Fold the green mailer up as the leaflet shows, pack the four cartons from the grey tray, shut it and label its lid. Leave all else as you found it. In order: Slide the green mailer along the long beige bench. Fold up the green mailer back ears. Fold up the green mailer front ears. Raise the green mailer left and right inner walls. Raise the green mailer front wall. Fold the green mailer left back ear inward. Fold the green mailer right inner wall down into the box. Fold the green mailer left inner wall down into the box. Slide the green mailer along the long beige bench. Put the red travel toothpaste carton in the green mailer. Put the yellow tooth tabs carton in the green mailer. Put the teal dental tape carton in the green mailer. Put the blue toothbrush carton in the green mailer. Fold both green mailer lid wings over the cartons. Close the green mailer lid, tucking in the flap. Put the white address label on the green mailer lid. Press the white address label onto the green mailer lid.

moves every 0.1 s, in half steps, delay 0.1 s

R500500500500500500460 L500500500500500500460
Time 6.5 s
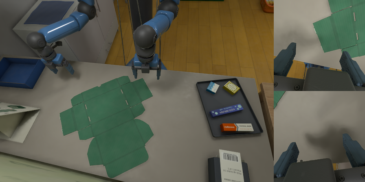C561 R380660378500600500401500512094e422612446 L500642350500600500401500512094e529608421

R506498484498500500460 L493504496498500500460
R515494461496498501460 L484510485494498500460
R522492439492496500460 L474518478490496500500
R529492419490496500460 L464524470486494501460
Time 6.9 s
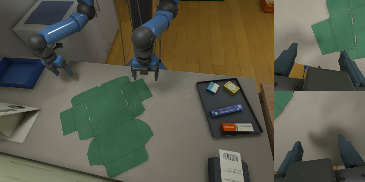C561 R383660373500600498401500511067e422612444 L498644348500600497401500511081e528608421

R533488409488496501460 L461528467484492502460
R534488407488494501460 L461528467484494502460
R534488407488494501469 L463530468486494501460
R535488409488496501500 L466534471486494501469
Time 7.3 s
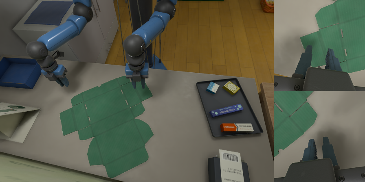C561 R390658352499599489400500507009e421608434 L489650341500599486400500506024e525607420

R535490409488496501500 L472540478488496501500
R535492409488494501500 L480548484492498500500
R530514422488496501500 L487552491494498501500
R521550445492498500500 L497554495
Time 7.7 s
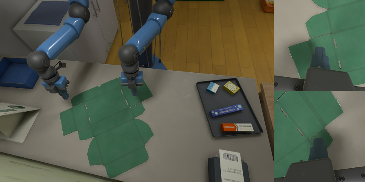C561 R398656332499598481400500503000e421602421 L483660336500598479400500503000e522606419

R511570470496498499500 L500552500
R503570489 L500544500
R498550500 L500528502
R499522504 L500510502
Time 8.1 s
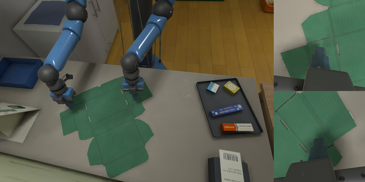C561 R400671326500598478400500502000e421597415 L483671336499598478400500502000e522605419

R499502502498500500500
hold
hold
hold
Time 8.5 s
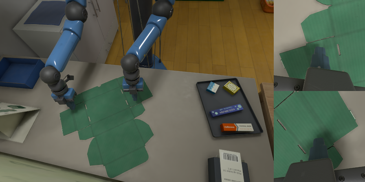C561 R400672326499597477400500502000e421597415 L483672336499597478400500502000e522605419

R497516497 L497514495
R497530495 L496528493
R497528495 L499530494
R500522498 L500524498
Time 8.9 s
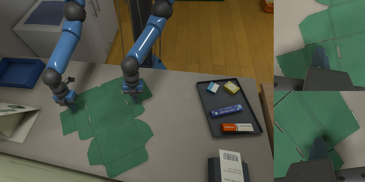C561 R399676326500597478400500502000e420595413 L482676335499597478400500502000e521605417

R500516500 L500516500
R502512501 L500510502
R500508502 L500508502
R500510502 L500510500
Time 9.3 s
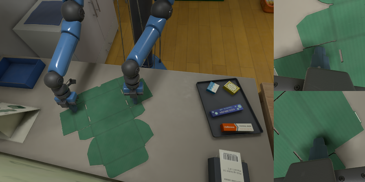C561 R399679325499597477400500502000e420593410 L482679335499597477400500502000e521604416

hold
hold
R513510511 L515510500
R528512520 L529512499
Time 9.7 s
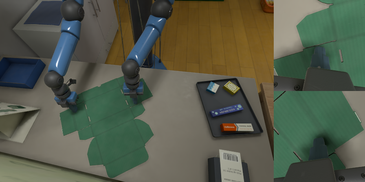C561 R399679325499597477400500502000e419592410 L483679335499597477400500502000e521603416

R538512530 L541512498
R546512534 L547512499
R552512536 L553512499
R555512538 L557512498
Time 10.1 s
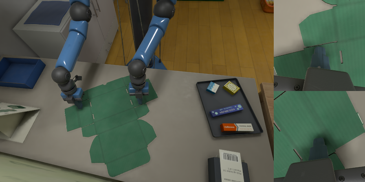C561 R407679331499597476400499502000e424600419 L491679334499597477400499502000e524605417

R558512541 L559512498
R560512543 L561512497
R563512544 L561512497
R563512544 L561512497
